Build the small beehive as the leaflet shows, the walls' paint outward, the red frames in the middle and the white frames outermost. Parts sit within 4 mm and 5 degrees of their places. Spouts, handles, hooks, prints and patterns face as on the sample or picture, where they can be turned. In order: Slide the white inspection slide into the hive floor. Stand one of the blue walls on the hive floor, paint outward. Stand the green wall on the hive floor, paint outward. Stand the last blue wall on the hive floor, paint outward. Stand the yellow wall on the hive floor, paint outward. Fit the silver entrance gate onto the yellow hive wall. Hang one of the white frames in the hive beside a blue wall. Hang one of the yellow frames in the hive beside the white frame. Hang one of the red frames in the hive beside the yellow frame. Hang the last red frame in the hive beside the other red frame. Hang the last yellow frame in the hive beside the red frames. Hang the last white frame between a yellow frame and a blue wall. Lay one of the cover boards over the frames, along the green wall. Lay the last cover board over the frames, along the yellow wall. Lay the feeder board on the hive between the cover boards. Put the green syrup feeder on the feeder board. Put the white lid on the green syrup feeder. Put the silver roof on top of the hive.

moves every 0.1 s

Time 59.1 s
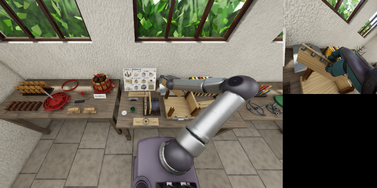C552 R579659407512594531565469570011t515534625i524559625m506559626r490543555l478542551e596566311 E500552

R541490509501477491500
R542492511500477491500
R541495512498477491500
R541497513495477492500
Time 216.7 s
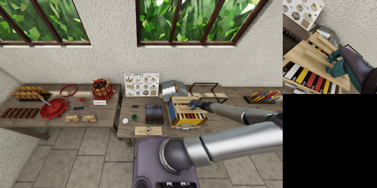C552 R616687359501600500500500600013t515532624i523560625m506561625r490542556l478542550e614569274 E500552

R500514472501501496500
R497514480
R494512487500501500500
R495509494500501502500
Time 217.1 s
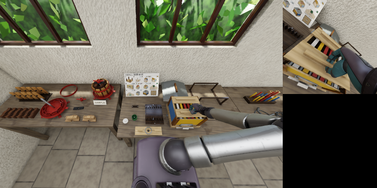C552 R616691352504600501501499600013t515532624i523560625m506561625r490542556l478542550e615569271 E500552

R497507497500500503500t500515495i499492497r500501500
R499506496500500504500
R500506494
R501505491500500503500
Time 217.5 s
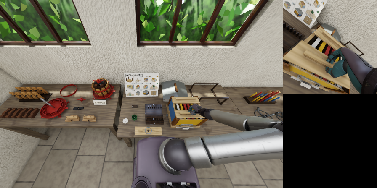C552 R615694351500600501501499600013t514532624i524560625m506561625r490543556l478542550e617573269 E500552

R501504490
R501502492
hold
hold
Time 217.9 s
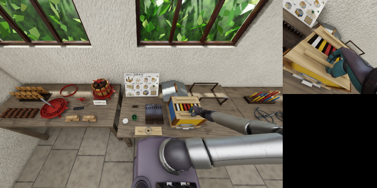C552 R615695349499600501501499600013t514533624i524560625m506561625r490543556l478542550e618575266 E500552

hold
R499500499t501511497i499494499m500494498
Rt500504499i500498499m500498499
Rt500499500i500501500m500501500
R499498498t500497500i500503500m500503500
R499491499t500495500i500505500m500505500
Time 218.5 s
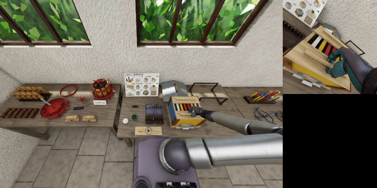C552 R615695349499600501501499600018t514530624i524563625m506563625r490543556l478542550e618575265 E500552

R499481499
R497467500m500503500r500500501l500500501
R493459501i500502500m500502500r500498504l500498504
R484460503t501499500r500499503l501497504
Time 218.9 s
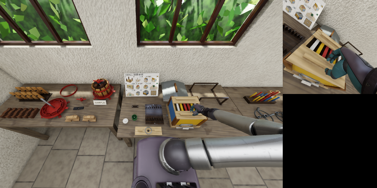C552 R615686349499600501501499600025t514527624i524567625m506567625r490542558l478541553e615569263 E500552

R474470506r500498506l501499503
R460487509r500500504l501498503
R450503512r500500504
R441515514r500500502l501499503e483487555
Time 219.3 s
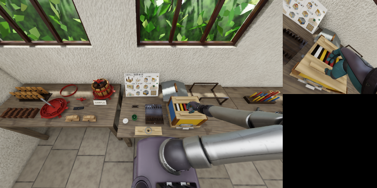C552 R603682352499600501501499600026t515526624i524567625m506568625r490541563l478538556e609560269 E500552

R437522515500500499500r500500502e483494564
R435525515r500500502e481500569
R435526515l500500501e479505570
R435526515r500499501l500500501e477510570
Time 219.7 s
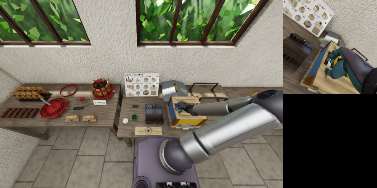C552 R583689357499600501501499600026t515526624i524567625m506568625r490541565l479538558e604559289 E500552

R435526515r500499501e475515570
R435528515499500499500l500501501e473520568
R436530514e471526567
R438534513
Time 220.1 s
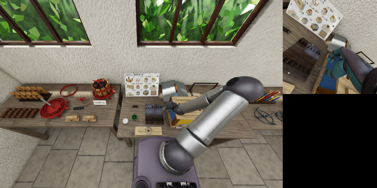C552 R563698362499600500501500600026t515526624i524567625m506568625r490540566l478539559e596565310 E500552

R442538513
R445543512
R447547511
R449549511500499499500
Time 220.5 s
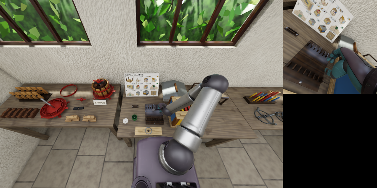C552 R546712366500600500501500600026t515526624i524567625m506568625r490540566l478539559e587578328 E500552

R452548510e471555541
R459541509e473548532
R468532506
R480519503
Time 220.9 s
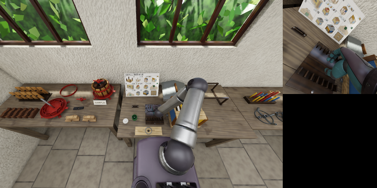C552 R534724368501600500500500600026t515526624i524567625m506568625r490540566l478539559e579594340 E500552

R490510501
hold
hold
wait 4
R502499499
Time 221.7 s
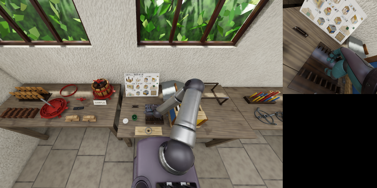C552 R532726369500600500500500600026t515526624i524567625m506568625r490540566l478539559e577597341 E500552

hold
hold
hold
hold
B496499500
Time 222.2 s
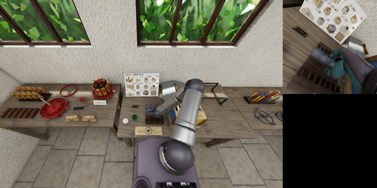C552 R533726369500600500500500600026t515526624i524567625m506568625r490540566l478539559e577597341 E500552

B486498500
B471495500
B456493500
B445491500
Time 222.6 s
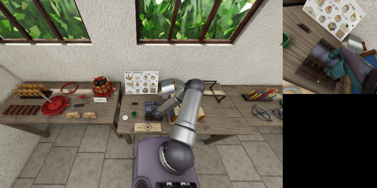C552 R533726368501600499500501600026t515526624i524567625m506568625r490540566l478539559e577597343 E500552

B439491500
B440491500
B445492500
B455493500
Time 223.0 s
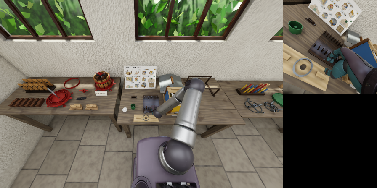C552 R533726369500600500500500600026t515526624i524567625m506568625r490540566l478539559e577597345 E500552

B468495500
B484498500
hold
hold
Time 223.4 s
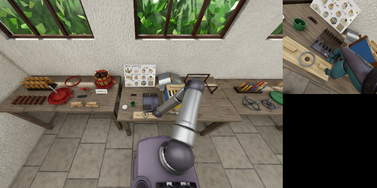C552 R533726369500600500500500600026t515526624i524567625m506568625r490540566l478539559e577597342 E500552

hold
hold
hold
hold
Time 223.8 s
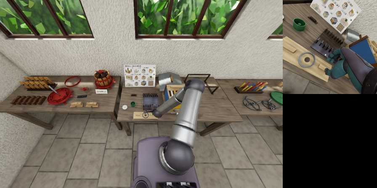C552 R533726369500600500500500600026t515526624i524567625m506568625r490540566l478539559e577597341 E500552

hold
hold
R500507499
R499516499
